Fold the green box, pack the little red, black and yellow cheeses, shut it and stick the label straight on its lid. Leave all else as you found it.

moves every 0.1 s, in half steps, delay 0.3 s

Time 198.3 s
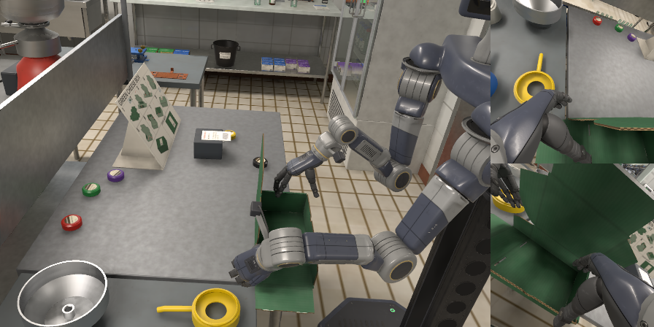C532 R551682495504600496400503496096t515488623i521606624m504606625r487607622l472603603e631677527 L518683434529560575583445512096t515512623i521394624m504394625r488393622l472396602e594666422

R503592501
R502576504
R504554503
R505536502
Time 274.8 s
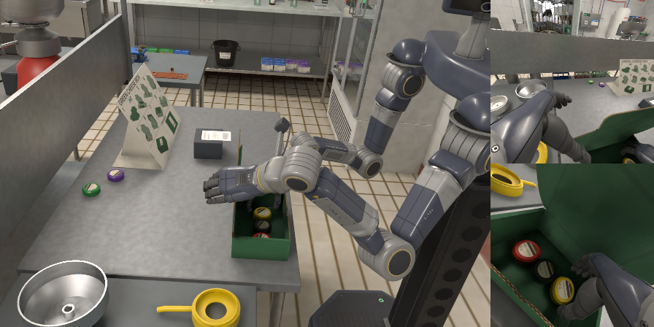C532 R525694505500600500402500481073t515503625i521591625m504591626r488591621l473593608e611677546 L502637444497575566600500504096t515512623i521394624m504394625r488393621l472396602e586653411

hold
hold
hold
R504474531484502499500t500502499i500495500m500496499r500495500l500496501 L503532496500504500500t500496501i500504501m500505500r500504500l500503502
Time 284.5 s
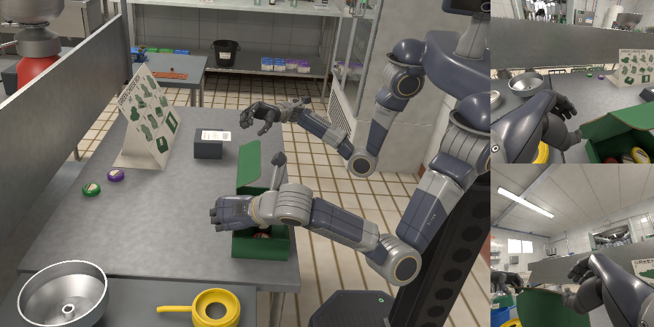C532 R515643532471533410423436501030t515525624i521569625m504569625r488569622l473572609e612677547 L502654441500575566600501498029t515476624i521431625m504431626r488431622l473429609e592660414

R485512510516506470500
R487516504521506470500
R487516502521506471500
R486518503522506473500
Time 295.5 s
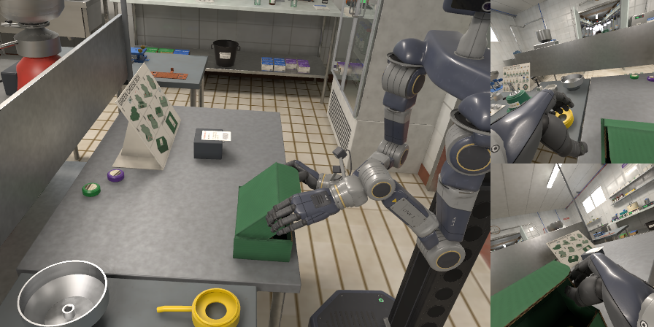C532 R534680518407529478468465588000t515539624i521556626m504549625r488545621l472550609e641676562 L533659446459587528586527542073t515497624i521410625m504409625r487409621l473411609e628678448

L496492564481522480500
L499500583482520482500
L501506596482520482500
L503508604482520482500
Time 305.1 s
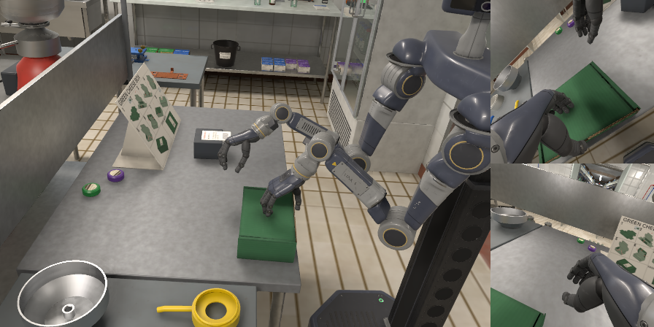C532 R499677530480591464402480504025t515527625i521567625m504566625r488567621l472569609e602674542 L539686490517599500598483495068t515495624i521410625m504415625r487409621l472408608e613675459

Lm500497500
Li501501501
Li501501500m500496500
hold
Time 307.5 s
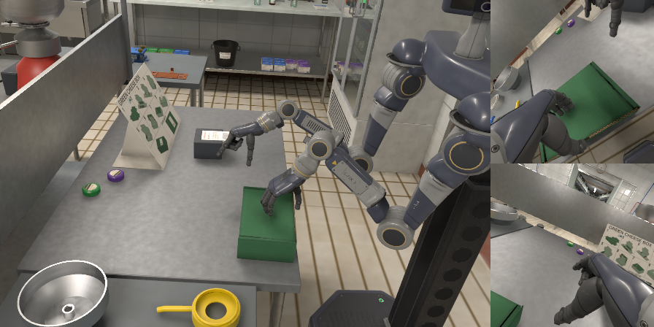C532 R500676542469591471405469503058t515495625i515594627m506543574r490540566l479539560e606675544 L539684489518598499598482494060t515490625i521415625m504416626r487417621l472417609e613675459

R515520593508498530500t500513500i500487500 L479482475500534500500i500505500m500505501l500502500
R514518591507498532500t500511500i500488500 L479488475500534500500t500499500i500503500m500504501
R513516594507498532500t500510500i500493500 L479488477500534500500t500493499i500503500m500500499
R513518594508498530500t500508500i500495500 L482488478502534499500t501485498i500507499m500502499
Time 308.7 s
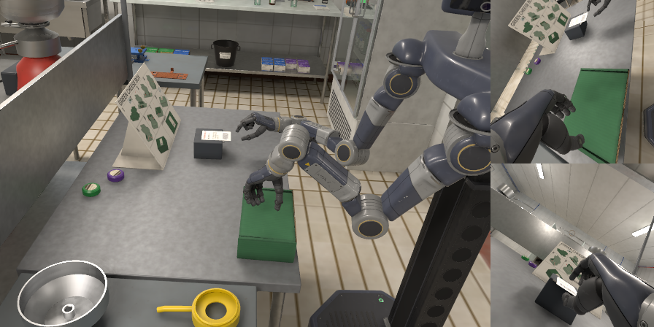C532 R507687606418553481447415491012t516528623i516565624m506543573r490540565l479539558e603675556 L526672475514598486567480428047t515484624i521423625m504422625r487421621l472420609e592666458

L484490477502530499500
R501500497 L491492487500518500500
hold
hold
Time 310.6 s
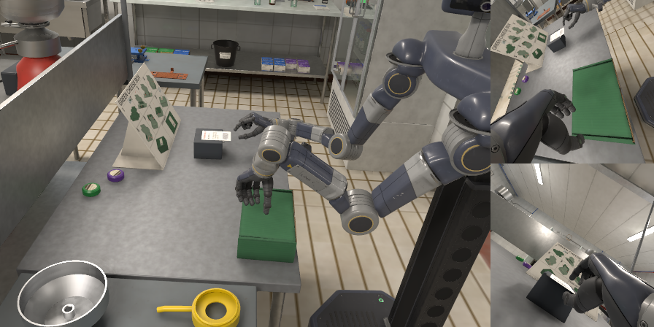C532 R502690609415550482451413490012t515528624i515567625m506544574r490540566l478539559e597671562 L520669469510598482541479411047t515484624i521422625m504422625r487421621l472420609e582660454

R480500492t500504500i500496500
Rt500504500i500496500
Rt500504500i500496500
R502498499t500504500i500496500
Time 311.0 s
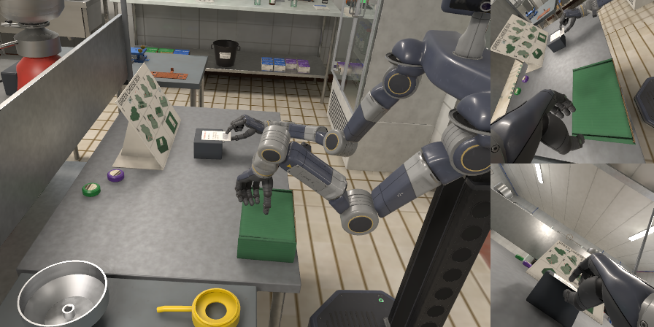C532 R495691607415550482451413490007t515532624i516564625m506544574r490540566l478539559e594669563 L520669469510598482541479411047t515484624i521422625m504422625r487421621l472420609e582660454

Rt500504500i500496500
Rt500504500i501496500
Rt500504500i501496500
Rt500504500i501496500
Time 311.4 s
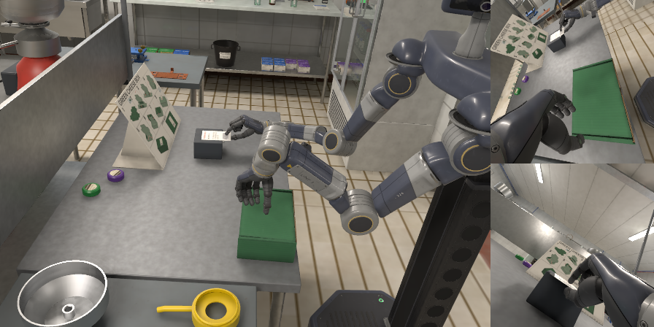C532 R495691607415550482451413490000t515537624i516559625m506544574r490540566l478539559e593669563 L520669469510598482541479411047t515484624i521422625m504422625r487421621l472420609e582660454

R502488499t500502500i500499500
R499474498t500504498i500495498m500500499r500500499
R498466496t500508497i501491497m500500497r500500497l501500498
R499462498t501510496i502490496
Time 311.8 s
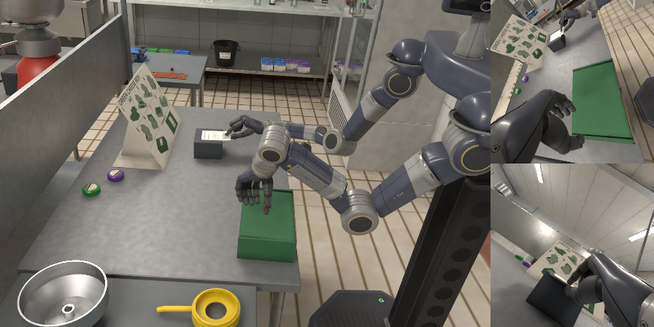C532 R495690607415550482451413490000t515541625i517556626m506544574r490540566l478539559e593669563 L520669469510598482541479411047t515484624i521422625m504422625r487421621l472420609e582660454

R501450497m500500497r500500497l501501497
R504432498t501510497m500500497r500500497
R506424499i501491497m500500497r500500497l501500498
R506422499t501509497m500500497r500500497l500500498
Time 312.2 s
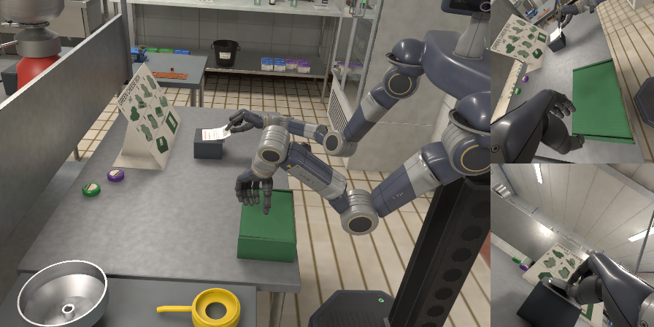C532 R494682607415550482451413490000t515542624i517553625m506544571r490540563l479539557e594670561 L520669469511598482541479411047t515484624i521422625m504422625r487421621l472420609e582660454

R504442498m500500497r500500497l500500498
R504472498
Rm500500497r500501497l500501498
hold
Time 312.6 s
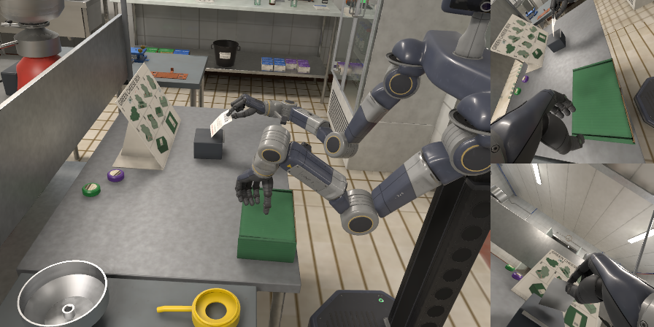C532 R495667607415550482451414490000t515543624i517554625m506544568r490540560l479540555e594670560 L520669469511598482541479411047t515484624i521422625m504422625r487421621l472420609e582660454

hold
Rm500501498r500501499l500501498
R504496489
R516484456499502503500
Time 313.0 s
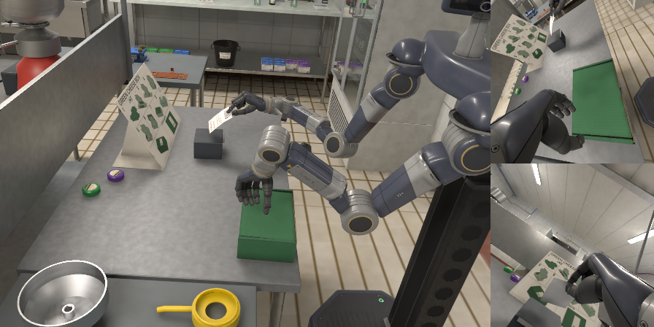C532 R495666607415550482451413490000t515543624i517553625m506544565r490541557l479541552e594670560 L520669469511598482541479411047t515484624i521422625m504422625r487421621l472420609e582660454

R529470425496502506500r499501499
R535464409496502506500
R534464407496502504500
R533466410496502504500
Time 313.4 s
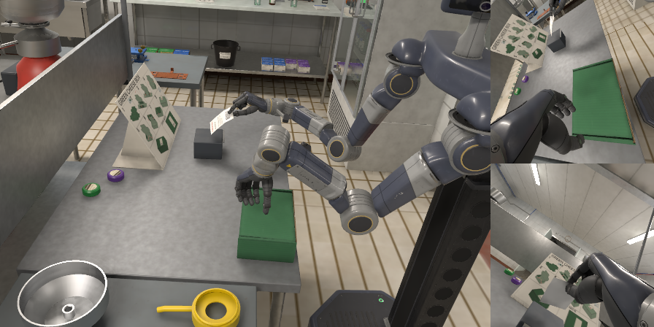C532 R498663599414548482453412491000t515543624i517553625m506545563r490541557l478542551e600674554 L520669469511598482541479411047t515484624i521422625m504422625r487421621l472420609e582660454

R532468412496502506500
R534468411495502507500
R533466410494500505500
R533466410496502504500
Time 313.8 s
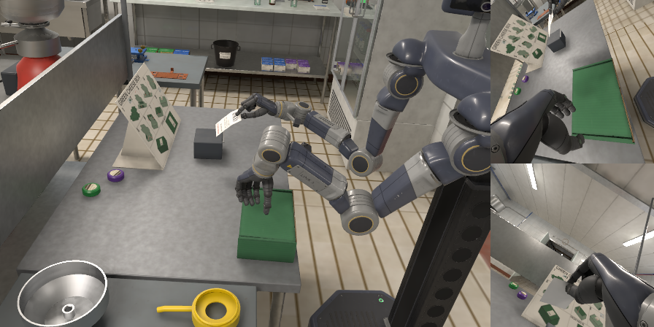C532 R504656581413545483455411494000t515543624i517553625m506545563r490542556l478542551e614677548 L520669469511598482541479411047t515484624i521422625m504422625r487421621l472420609e582660454

R533466410496502506500
R534466411496502506500
R532468412496502504500
R533474410494502505500
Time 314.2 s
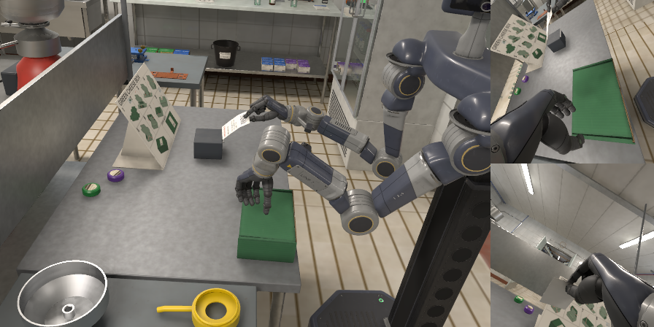C532 R511649561411541482458409499000t515543624i517553625m506545563r490542556l478542551e633678548 L520669469511598482541479411047t515484624i521422625m504422625r487421621l472420609e582660454

R531482415494502505500
R523496439e519492542
R516502461497500504500e504494549
R511502468498500505500e500496536
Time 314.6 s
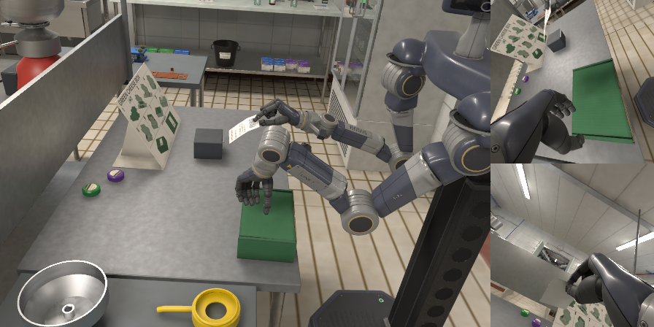C532 R518643541409537482462408503000t515543624i517553625m506545563r490542556l478542551e646676553 L520669469511598482541479411047t515484624i521422625m504422625r487421621l472420609e582660454

R512504470497502504500e499496521
R513506469
R515512463499502503500
R521530447496502506500
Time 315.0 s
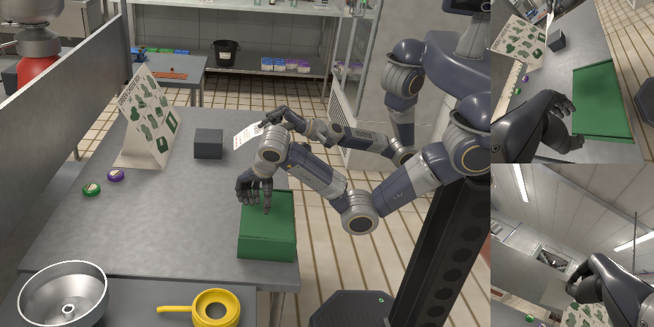C532 R522643531408534482465407506000t515543624i517553625m506545563r490542556l478542551e649674562 L520669469510598482541479411047t515484624i521422625m504422625r487421621l472420609e582660454

R528548430495502507500
R530556422493504508500
R530560422493504508500
R529560425493504508500
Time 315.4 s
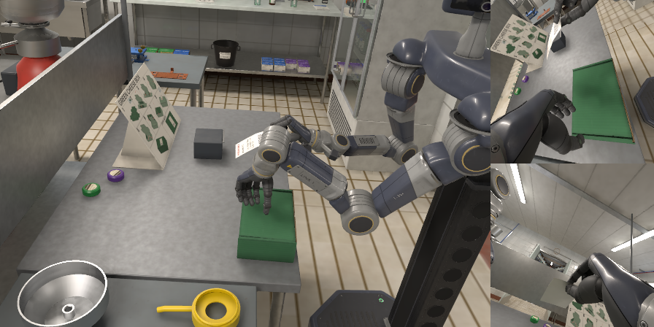C532 R526650520406530483468406509000t515543624i517553625m506545563r490542556l478542551e648673567 L520669469510598482541479411047t515484624i521422625m504422625r487421621l472420609e582660454

R529560425492504506500
R529560425492504506500
R525554434495502507500
R517530462
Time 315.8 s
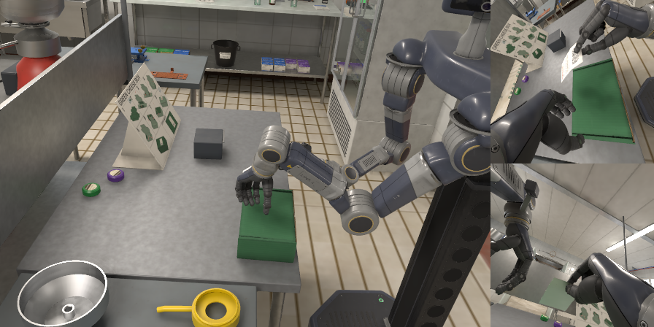C532 R533663503404524484474405515000t515543624i517553625m506545563r490542556l478542551e641676565 L520669469510598482541479411047t515484624i521422625m504422625r487421621l472420609e582660454

R506508490
R503500501499500498500
hold
hold
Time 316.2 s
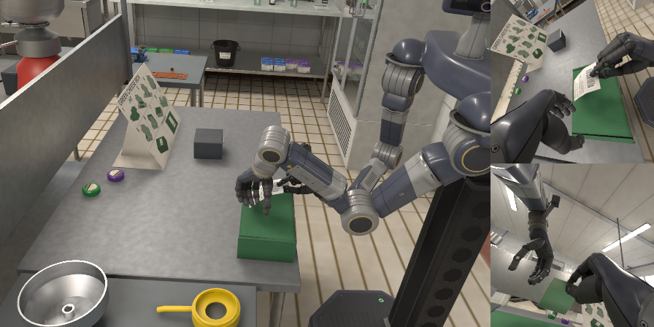C532 R536670494403520485477404518000t515543624i517553625m506545563r490542556l478542551e636677561 L520669468511598482541479411047t515484624i521422625m504422625r487421621l472420609e582660454

hold
hold
R501500502
Rt502509497i501490496r500501500 L503498501
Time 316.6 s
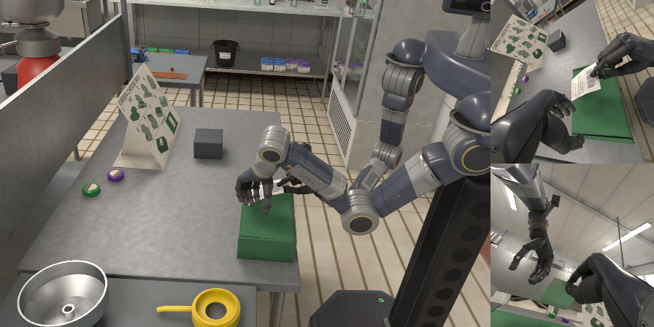C532 R536670494403521485477404518000t515543624i517553625m506545563r490542556l478542551e636677561 L520669469510598482541479411047t515484624i521422625m504422625r487421621l472420609e582660454

R501500502
hold
hold
R503502501502502499500 L501500506
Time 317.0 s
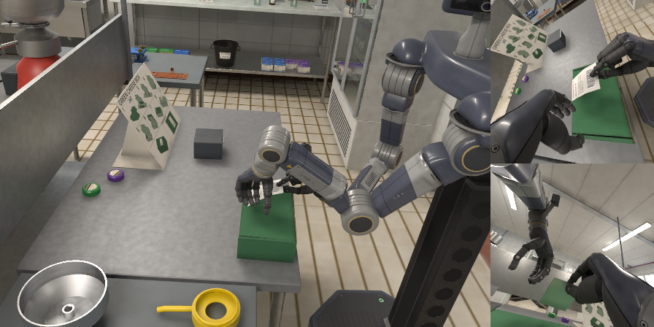C532 R536670494403521485477404518000t515543624i516553625m506545563r490542556l478542551e636677561 L520669469511598482541479411047t515484624i521422625m504422625r487421621l472420609e582660454

R502516499505504493500 L498504537
R501530497509504487500 L497510571
R502532499506504490500 L496512585
R503524501 L496510581
R502512499 L499506547
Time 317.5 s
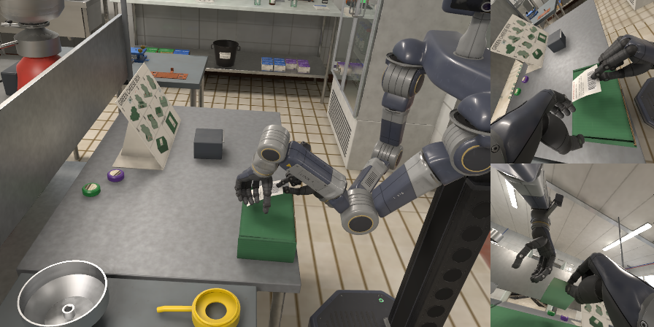C532 R536672494404523486475405517000t515542624i516553625m506545563r490543556l478542551e636677561 L520669472510598482541479411047t515484624i521422625m504422625r487421621l472420609e582660455

R502502499 L503500514
hold
hold
L502524499e511510504
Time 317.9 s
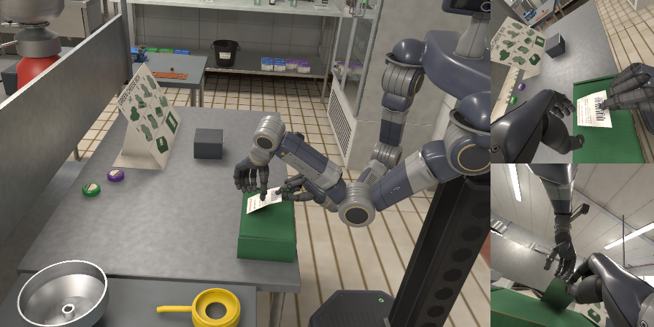C532 R536678494405528489471405515000t515542624i516553625m506545563r490543556l478542551e635677560 L519672488511598482541479411047t515484624i521422625m504422625r487421621l472420609e583659461

L504548500e521518501
R501498502 L506550499
L504538500
L504530500
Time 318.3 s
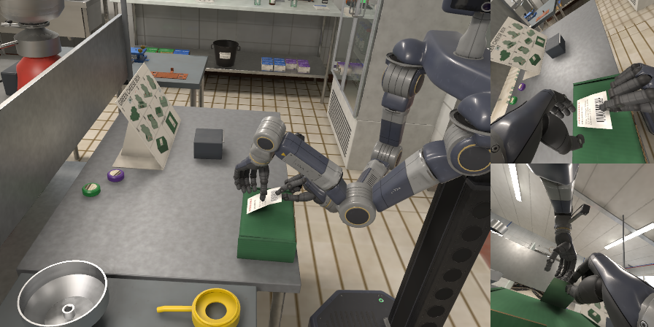C532 R536678494405528489471405515000t515542624i516553625m506545563r490543556l478542551e635677560 L519674488510598482541479411047t515484624i521422625m504422625r487421621l472420609e584660461

L504524500
R500504500 L504522500
R498508501 L504520500
L504514498
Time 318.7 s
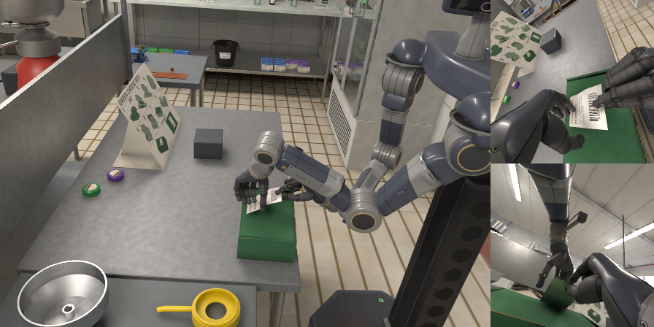C532 R536678494405528489471405515000t515542624i516553625m506545563r490543556l478542551e636677560 L519683488511598482541479411047t515484624i521422625m504422625r487421621l472420609e588663460

hold
Li500498501m500498501
Li500497501
R502500499t502507497i501493497
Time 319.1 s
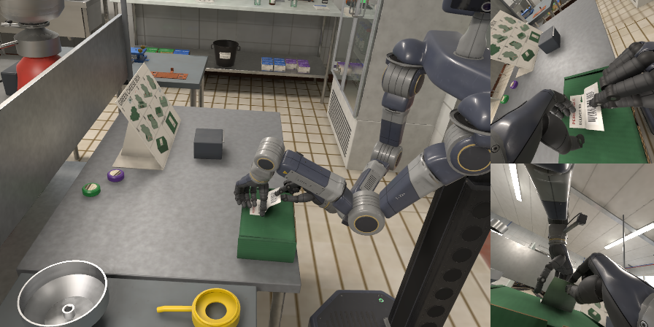C532 R536679494405528489471405514000t515542624i516553625m506545563r490543556l478542551e635677560 L520686488510598483541481411045t515484624i521424625m504424625r487421621l472420609e589664459

Rt500502499i500498499 Lm500497501
Rt500499500i500501500 Li500496500
Rt500498500i500502500
Rt500496500i499503500 Li500495500
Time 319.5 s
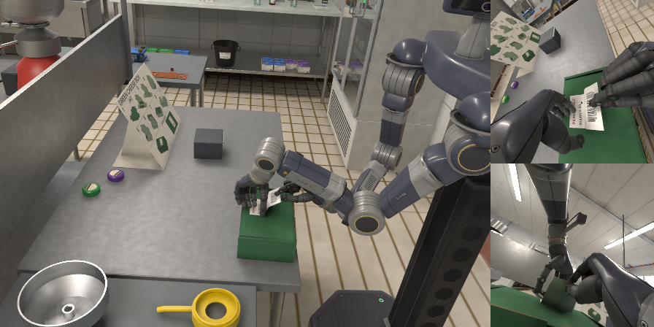C532 R536679494405528489471405515000t515542624i516553625m506545563r490543556l478542551e635677560 L520686488510598483541481411045t515484624i521424625m504423625r487421621l472420609e589664459

Rt500495500i499504500 Lm500497501
Rt500486500i499510500m500498503r500499502l500499504
Rt501485500m500498505r500498506l500499503 Lm499496501
Rt501486500m500499508r500499504l501498506 Li500495501
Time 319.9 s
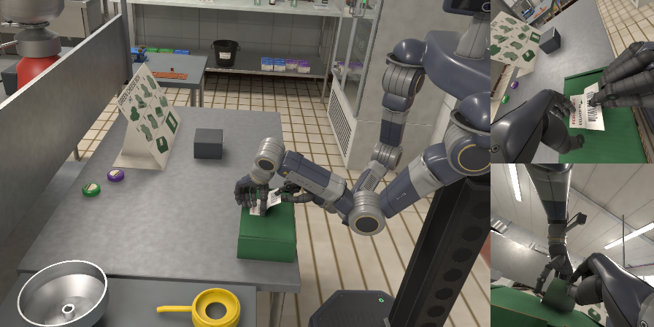C532 R536679494405528489471405515000t515540624i516555625m506545563r490543556l478542551e635677560 L520686488510598483541481411046t515484624i521424625m504423625r487421621l472420609e589664459

Rt501491500l500500503
R504498498t502495500m500500504r500500502l500500503 Li500494501m500496502
R521498498t502498501i499501501m500500502l500500502
R543498501t503500501m500500502r500500502
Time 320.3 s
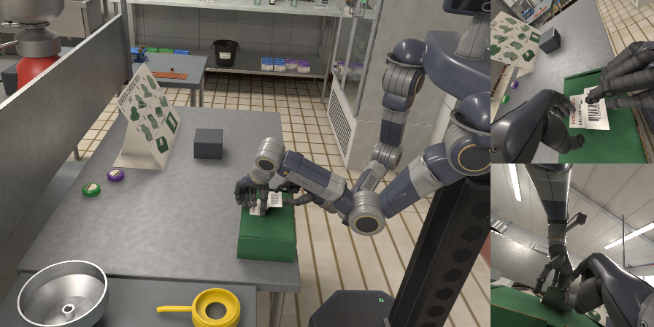C532 R536679494405528489471405515013t514526624i516564625m506543568r490541561l478540554e635677560 L520686488510598483541481411046t515484624i521423625m504423625r487421621l472420609e589664459

R557492516t503502501m500500502r500500502
R561484537t501505500r500500502l501500501e527484554
R555478560t499505500m500501501r500500502 Li500494500
R546474578 Lm500496501
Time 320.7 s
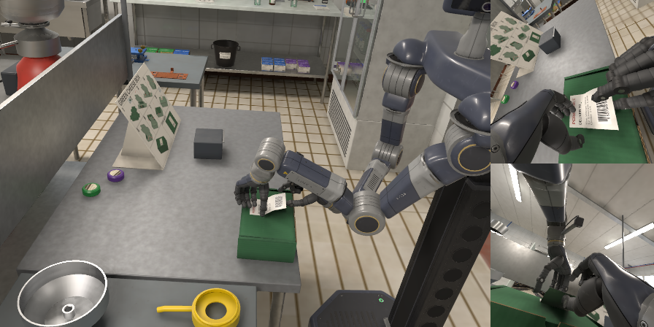C532 R542678495405528489471405515018t516522624i515567626m506543573r490541563l478540558e638676565 L520686488510598483541481411046t515484624i521423625m504423625r487421621l472420609e589664459

R532476591t499503500r500499501l500499501
R521478595r500499501e546450569 L506510499
R516478595e540446567 L519510497i500494501
R514476596e538440563 L532510497
